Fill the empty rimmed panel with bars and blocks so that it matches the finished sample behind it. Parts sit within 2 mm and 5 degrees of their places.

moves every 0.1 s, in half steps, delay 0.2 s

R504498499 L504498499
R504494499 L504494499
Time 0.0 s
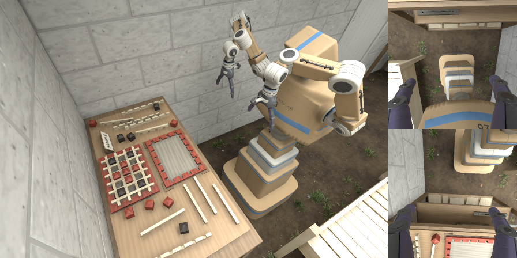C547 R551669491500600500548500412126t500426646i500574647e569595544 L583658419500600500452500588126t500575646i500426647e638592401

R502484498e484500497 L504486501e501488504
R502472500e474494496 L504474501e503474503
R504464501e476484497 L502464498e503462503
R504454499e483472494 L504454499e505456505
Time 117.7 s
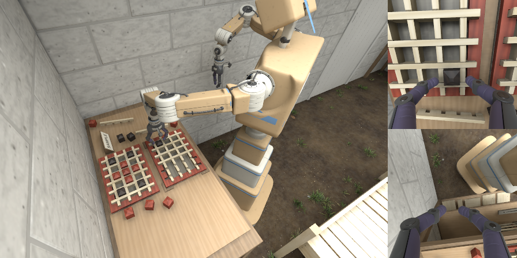C547 R543684526500600500527500404020t500481646i500518647e581592557 L459706421500600501414501449046t500531646i500469646e484613379

L530492392498482500500
L531496394498482500500
L532498392500482500500
L530496392500482500500
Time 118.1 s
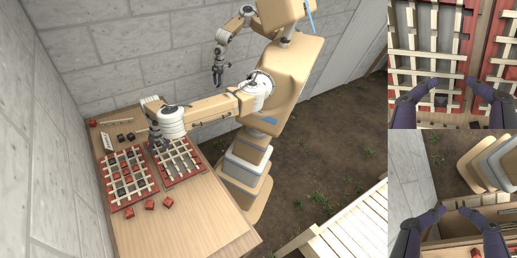C547 R543684525500600500527500404020t500481646i500518647e581592557 L464705398500600501422500438046t500531646i500469646e492611357

L530496392498480498500
L530496392498480498500
L529498394498482500500
L529498394498482500500
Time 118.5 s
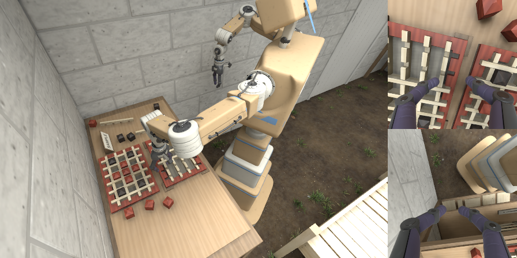C547 R543684525500600500527500404020t500481646i500518647e581592557 L469705377500600501430501429046t500531646i500469646e504610341

L528500402500484500500
L526504408500484500500
L522510427498488502500
L515512448498490502500e521504488
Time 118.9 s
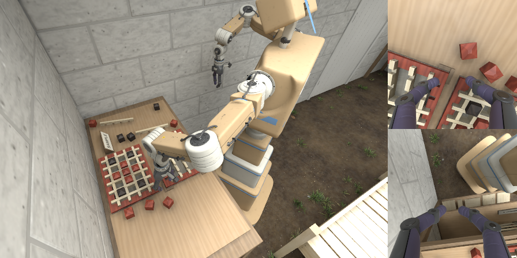C547 R543684526500600500527500404020t500481646i500518647e581592557 L475705354500600501440501420046t500531646i500469646e516608331

L511506470
hold
L502496500500500500500
L502498502
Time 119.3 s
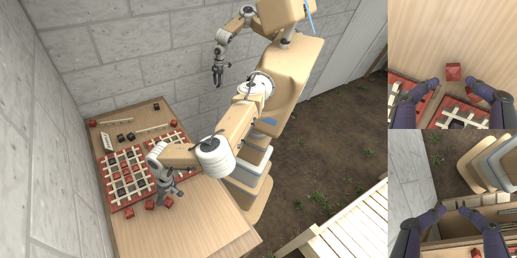C547 R543684526500600500527500404020t500481646i500518647e581592557 L477708344500600500445500417046t500531646i500469646e520608328

hold
hold
hold
L500506502
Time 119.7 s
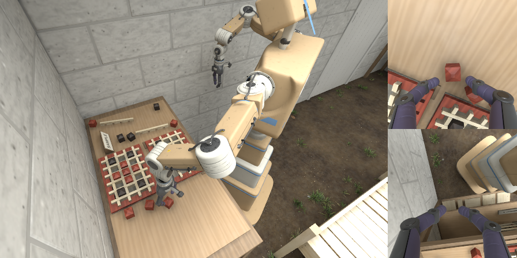C547 R543684526500600500527500404020t500481646i500518647e581592557 L477708345500600500445500417046t500531646i500469646e519608329

L498516502
L500524500500502500500
L502528500
L502524502
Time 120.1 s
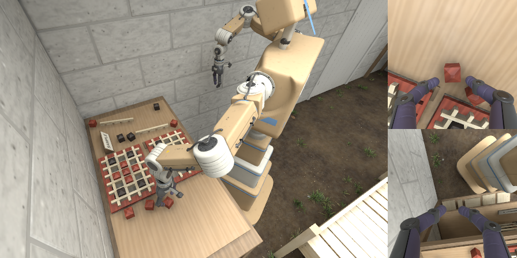C547 R543684526500600500527500404020t500481646i500518647e581592557 L476711345500600500444500417046t500531646i500469646e517609330

L504518501
L502510500
hold
L502500500
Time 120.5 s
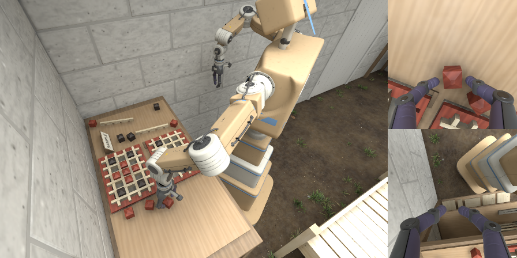C547 R543684526500600500527500404020t500481646i500518647e581592557 L476716345500600500444500417046t500531646i500469646e515610331

hold
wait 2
Lt500496500i500504500
hold
Lt500496500i500504500
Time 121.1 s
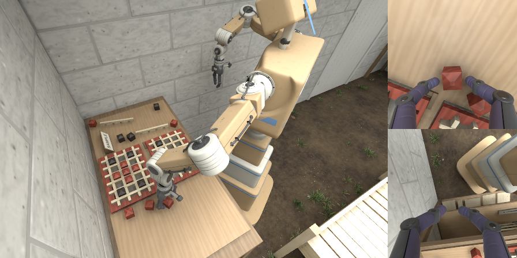C547 R543684526500600500527500404020t500481646i500518647e581592557 L476717345500600500444500417044t500531646i500470646e515610332

Lt500496500i500504500
Lt500496500i500504500
Lt500496500i500504500
Lt500496500i500504500
Lt500497499i500505499
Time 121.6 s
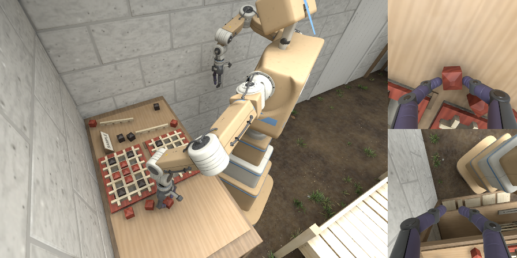C547 R543684526500600500527500404020t500481646i500518647e581592557 L476717345500600500444500417032t500524646i500475646e515610331

Lt500490497i500516495
L504496501t500483494i500526490
L503484503t500481493i500528489
L503464505t500480492i500528488
L500446516500504500500
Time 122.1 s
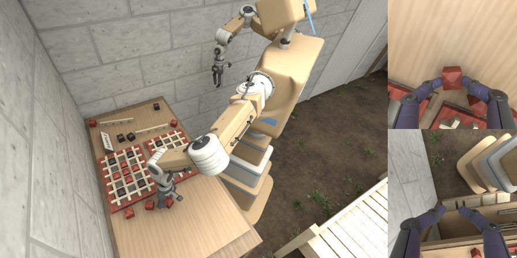C547 R543684526500600500527500404020t500481646i500518647e581592557 L476716345500600500444500417028t500523646i500477646e515610331

L498434538500508500500
L495436560500512500500
L491448580500518500500
L488468594500522500500
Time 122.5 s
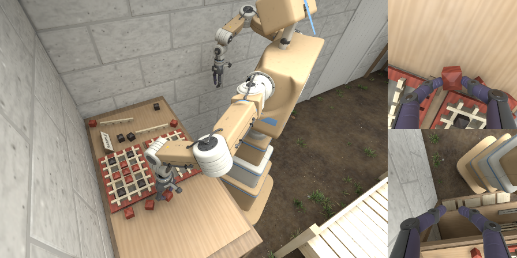C547 R543684526500600500527500404020t500481646i500518647e581592557 L475703352500600500440500420028t500522645i500477646e517608330

L488484600500524500500e441504544
L488492602500524498500e435502551
L490496602500522498500e434500559
L490498602500522500500e439498564
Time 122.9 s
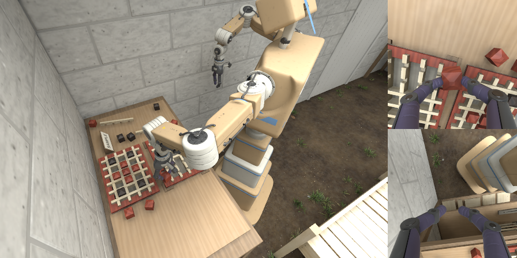C547 R543684526500600500527500404020t500481646i500518647e581592557 L472699373500600500427500432028t500522645i500477646e506609339

L488498602500524500500e441502573
L489504598500522500500
L490514592502520500500
L494522572502516500500
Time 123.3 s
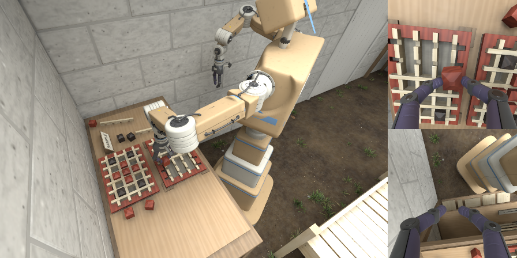C547 R543684526500600500527500404020t500481646i500518647e581592557 L469700395500600499416500445028t500522645i500477646e494609354

L498528549502512500500
L500526529
L502510511500502502500
hold
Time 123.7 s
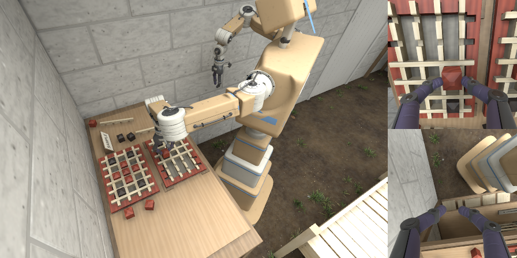C547 R543684526500600500527500404020t500481646i500518647e581592557 L468706407501600500412501453028t500522645i500477646e489612364

hold
L502496500
L502498500502500500500
L500504500502502500500
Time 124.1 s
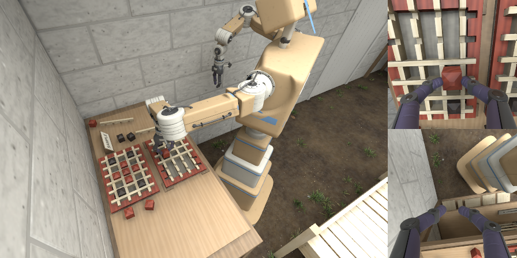C547 R543684526500600500527500404020t500481646i500518647e581592557 L468707407500600500412500453028t500522645i500477646e488613364

L500506500502502500500
L502508500
L504508499
L504508501
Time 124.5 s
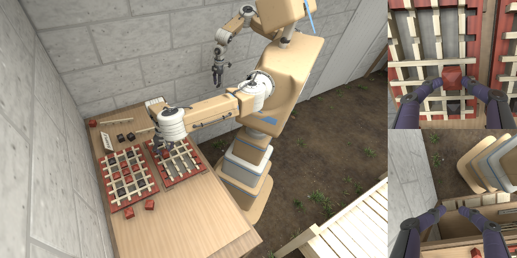C547 R543684526500600500527500404020t500481646i500518647e581592557 L468709407500600501411500454028t500522645i500477646e489614364

L502508500
L502508500
L504508501
L504508501
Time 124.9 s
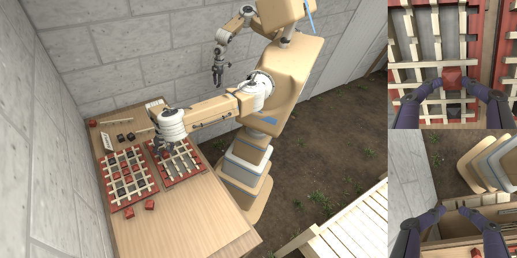C547 R543684526500600500527500404020t500481646i500518647e581592557 L468711407500600501411500454028t500522645i500477646e489615365

L502508500
L502506500
L504506501
L504506501
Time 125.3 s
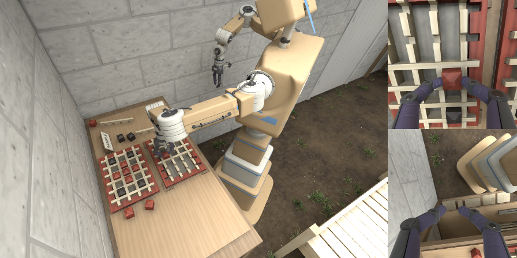C547 R543684526500600500527500404020t500481646i500518647e581592557 L468714407500600501411500454028t500522645i500477646e489616365

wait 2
Lt500483494i500526490
Lt500492498i500512497
Lt500501500i500499500
Lt500502500i500498500
Lt500504500i500496500
Lt500506500i500494500
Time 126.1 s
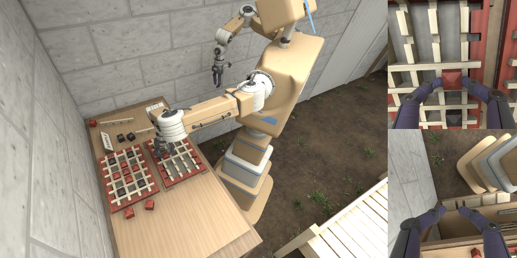C547 R543684526500600500527500404020t500481646i500518647e581592557 L468715407500600501411500454031t500524646i500476646e489616365

Lt500506500
hold
Lt500501500
hold
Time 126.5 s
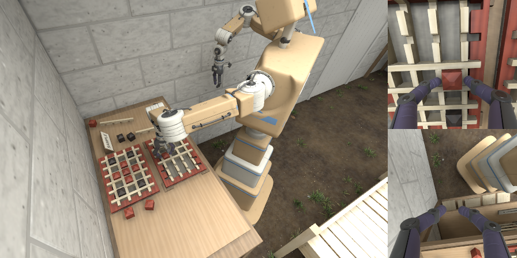C547 R543684526500600500527500404020t500481646i500518647e581592557 L468715407500600501411500454043t500530646i500471646e489616365

hold
L502482500
L502462498
L501452478500504500500
L495456450500512500500
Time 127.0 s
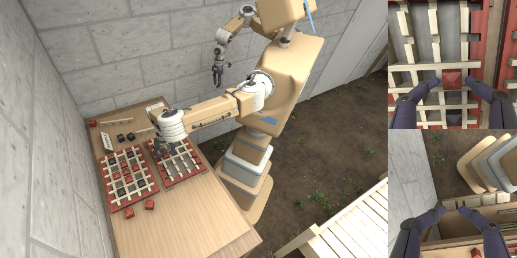C547 R543684526500600500527500404020t500481646i500518647e581592557 L468713407500600501411500454044t500531646i500470646e489615364

L488468424500518500500
L486480407498520500500
L485490400498522500500
L485494400498522500500
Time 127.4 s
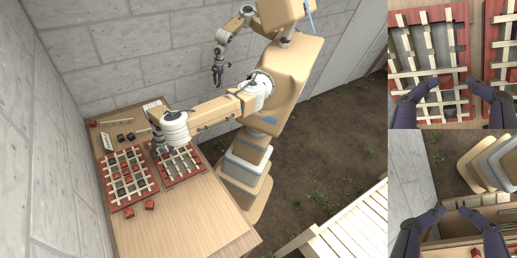C547 R543684525500600500527500404020t500481646i500518647e581592557 L465705395500600501407500463044t500531646i500470646e494611353

L485496399498522500500
L487498403500522502500
L485498400500524502500
L485498399498524502500
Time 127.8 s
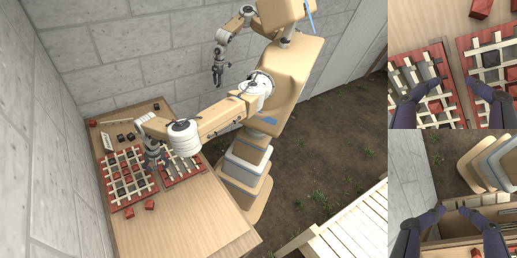C547 R543684526500600500527500404020t500481646i500518647e581592557 L461704373501600501402501478044t500531646i500470646e501610344

L486500405498522502500
L487502411498520502500
L489506430498516502500
L494510445498512500500
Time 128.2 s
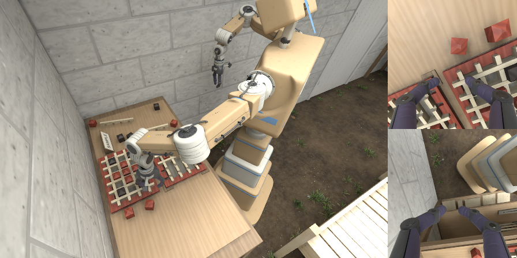C547 R543684525500600500527500404020t500481646i500518647e581592557 L457705352500600501400500495044t500531646i500470646e504610341

L497508469500508500500
L500502490500504502500
hold
hold
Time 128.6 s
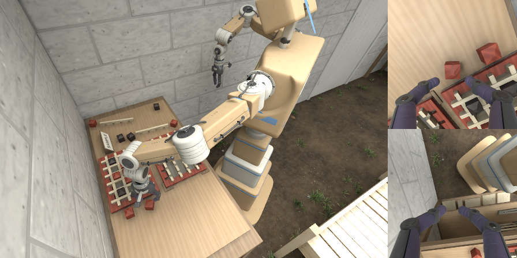C547 R543684526500600500527500404020t500481646i500518647e581592557 L455708342501600501400500503044t500531646i500470646e503611342

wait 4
L503496503
hold
hold
L504506499
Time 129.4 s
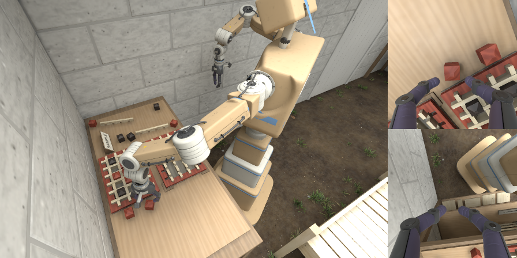C547 R543684526500600500527500404020t500481646i500518647e581592557 L455708342500600500400500503044t500531646i500470646e503611341

L504516499
L504524501e482506515
L504528501
L504524501500500500500
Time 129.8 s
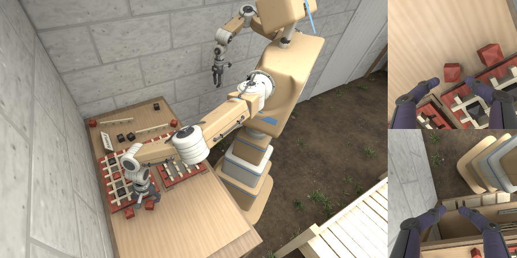C547 R543684526500600500527500404020t500481646i500518647e581592557 L455711342500600500400500503044t500531646i500470646e502612343

L506520499
L504510501
L504502501
hold
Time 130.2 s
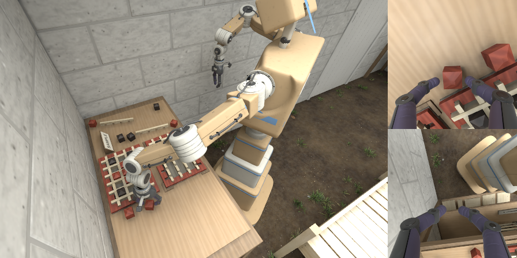C547 R543684526500600500527500404020t500481646i500518647e581592557 L455716342500600500400500503044t500531646i500470646e501614345

hold
L502496500
hold
hold
hold
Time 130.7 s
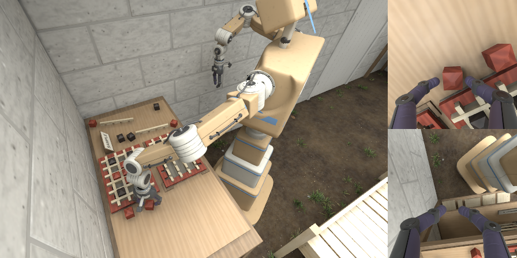C547 R543684526500600500527500404020t500481646i500518647e581592557 L455717342500600500400500503044t500531646i500470646e501614345

L504496501
hold
L504496499
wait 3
Lt500495500i500505500
hold
hold
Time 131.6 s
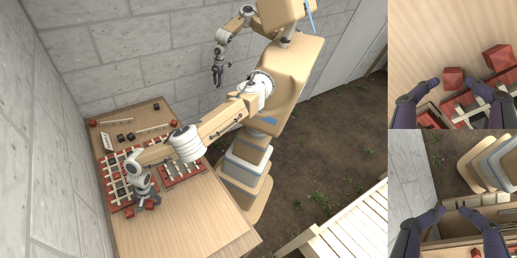C547 R543684526500600500527500404020t500481646i500518647e581592557 L456717342500600500400500503044t500530646i500470646e501614345

Lt500495500i500505500
Li500505500
Lt500495500
Lt500497499i500506498
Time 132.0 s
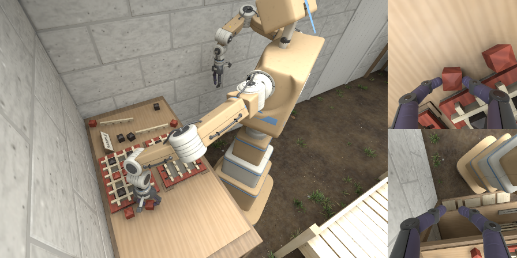C547 R543684526500600500527500404020t500481646i500518647e581592557 L456717342500600500400500503032t500524646i500476647e501614345

Lt500489496i500517494
Lt500482493i500527489
Lt500481492i500528488
L504482501t500481492i500528488
L504460501t500481493
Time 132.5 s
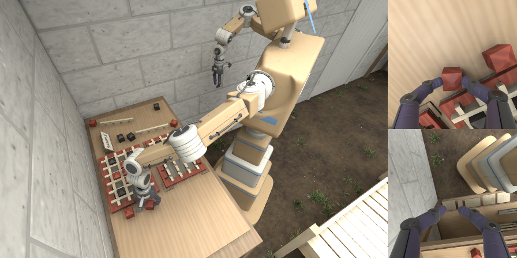C547 R543684526500600500527500404020t500481646i500518647e581592557 L456717342500600500400500503029t500523646i500477646e501614345

L508442510500504500500
L511428523500510500500
L517434545500518500500
L523454571500528500500
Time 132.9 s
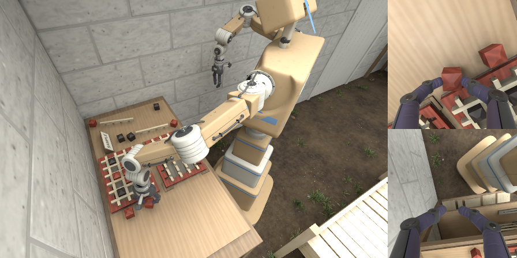C547 R543684525500600500527500404020t500481646i500518647e581592557 L456708343500600500400500505028t500522645i500477646e505610340

L528474586500536498500
L531486593500540498500
L531494593500538498500
L532496589500538500500
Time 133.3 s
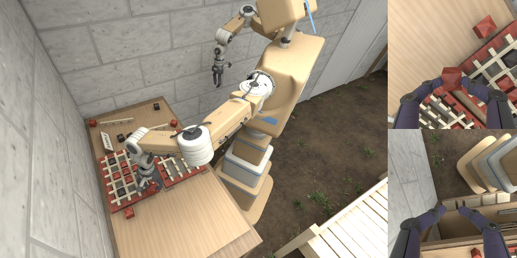C547 R543684526500600500527500404020t500481646i500518647e581592557 L461700358500600500404500527028t500522645i500477646e506608339

L532496589500538500500
L531496591502538498500
L529496590502538498500e465496539
L530498588500538498500e463494547
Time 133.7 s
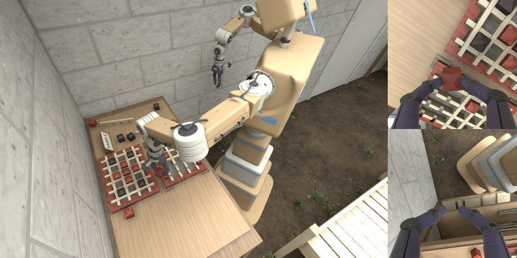C547 R543684526500600500527500404020t500481646i500518647e581592557 L468699380500600500417500556028t500522645i500477646e501609344

L530498588500538500500e462496553
L530498586500538500500e463500557
L530502586502536500500e464504562
L529506582502534498500e468506563
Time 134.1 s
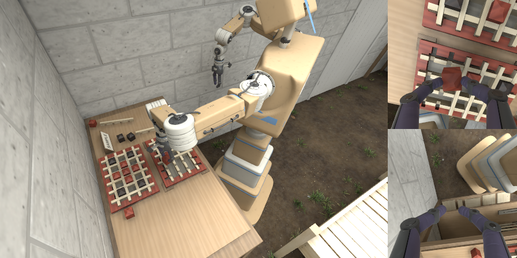C547 R543684526500600500527500404020t500481646i500518647e581592557 L473700397500600499434500575028t500522645i500477646e493608355

L523516562500526498500e473506558
L513532534500516500500e483514541
L507532514e494520519
L505514503e498512508
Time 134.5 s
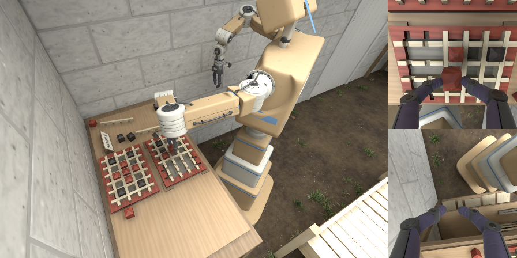C547 R543684526500600500527500404020t500481646i500518647e581592557 L478703412500600499452501588028t500522645i500477646e487610366

hold
hold
hold
L502500500
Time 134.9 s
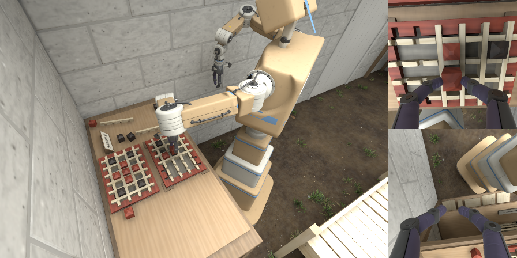C547 R543684525500600500527500404020t500481646i500518647e581592557 L479707413500600500454500589028t500522645i500477646e487611367

L502504500502500498500
L502508500
L502508500
L502508500
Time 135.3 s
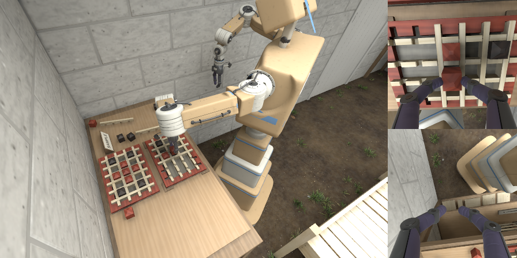C547 R543684526500600500527500404020t500481646i500518647e581592557 L478708413501600501453500589028t500522645i500477646e488612367

L502508500500500500500
L502508500
L504508499
L504508499
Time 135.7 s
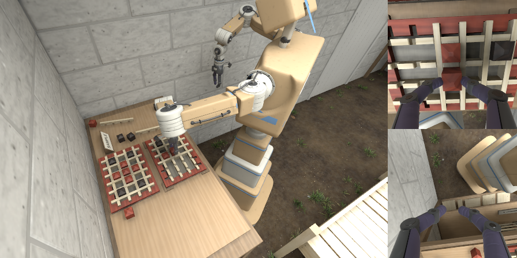C547 R543684526500600500527500404020t500481646i500518647e581592557 L478711413501600501454500589028t500522645i500477646e487613367

L502506500
L502506502
L502508500
L504508501
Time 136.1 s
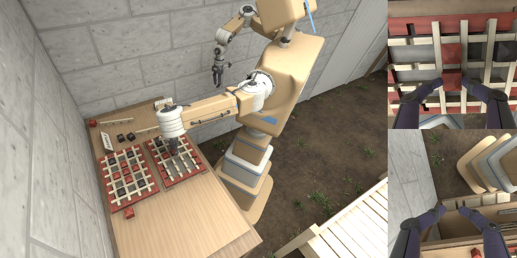C547 R543684526500600500527500404020t500481646i500518647e581592557 L478713413501600501453500589028t500522645i500477646e487614368

L504508501
hold
hold
Lt500486495i500522492
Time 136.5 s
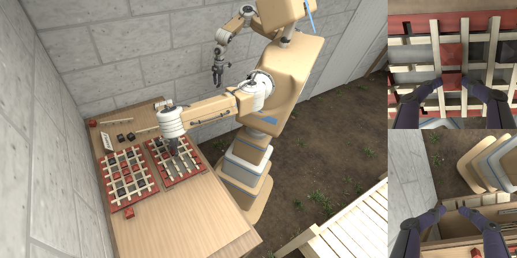C547 R543684526500600500527500404020t500481646i500518647e581592557 L478715413501600501454500589028t500522645i500477646e487615368

Lt500495499i500508498
Lt500501500i500499500
Lt500503500i500497500
Lt500505500i500495500
Lt500507500i500494500
Lt500507500i500493500
Lt500504500i500494501
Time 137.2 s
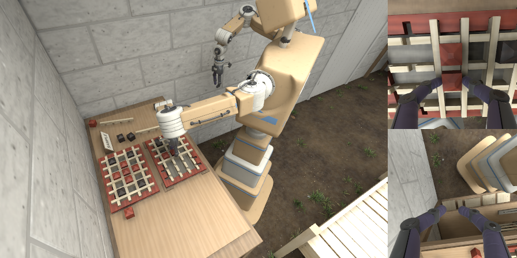C547 R543684526500600500527500404020t500481646i500518647e581592557 L478715413501600501453500589036t500526646i500474646e487615368

Lt500501500i500495501
Li500496501
L502492500i500496501
L502474498
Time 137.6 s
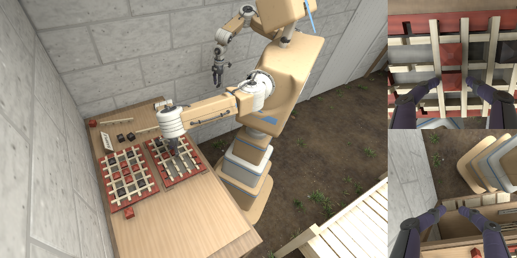C547 R543684526500600500527500404020t500481646i500518647e581592557 L478715413501600501454500589046t500532646i500469646e487615368

L503456507500498500500i500501500
L500452537500488500500i500503500
L497460569500478500500
L496472593498470500500
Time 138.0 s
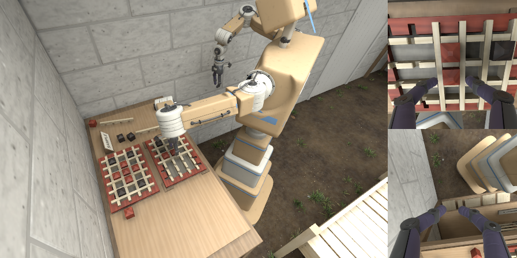C547 R543684525500600500527500404020t500481646i500518647e581592557 L478708415501600501450500587047t500531646i500467647e487612369

L495484605498466500500
L497492608500464502500
L496496610500464502500
L497496608500464502500e506504614
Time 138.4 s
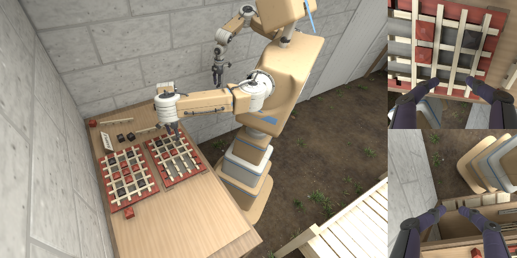C547 R543684526500600500527500404020t500481646i500518647e581592557 L477705437501600501431500572045t500531646i500469647e483613389

L497498608500464502500e516496614
L496500602502466502500e523492611
L496502593502470502500e530502605
L498508575502476502500e533514585
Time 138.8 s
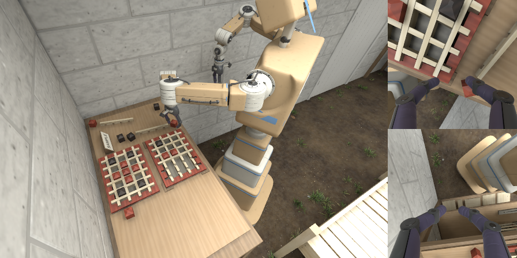C547 R543684526500600500527500404020t500481646i500518647e581592557 L476705460501600500414501551045t500531646i500469647e486612413

L499514551500482502500
L498506526
hold
L503498497502500500500
